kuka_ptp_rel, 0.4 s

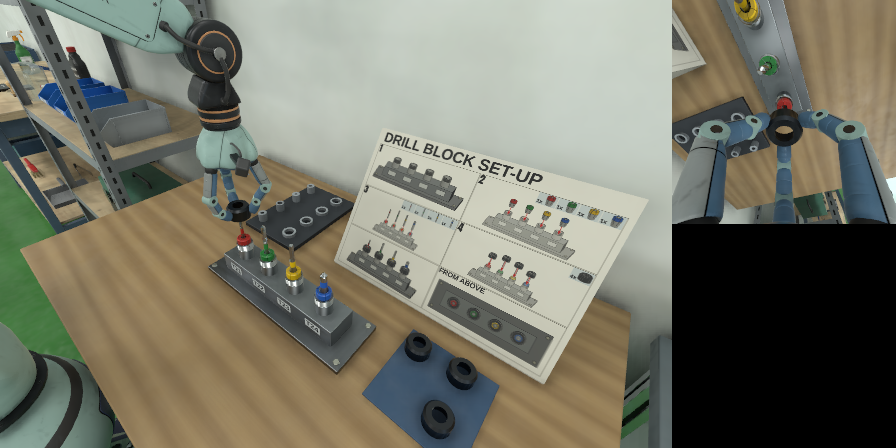R joints 12 -3 113 2 61 -143, 358 -71 168, -1 0 -100, -65 76 1, 36, tips 0 -26 146, 24 13 146, -21 12 146. Torso joints 226. Base. Camera 107 -513 481, 62 51 -59, 65 -76 1

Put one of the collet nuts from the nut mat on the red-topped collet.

PTP_REL {A1 -0.28, A2 1.47, A3 1.96, A4 0.03, A5 -3.44, A6 0.14}
GRIP(21.1)
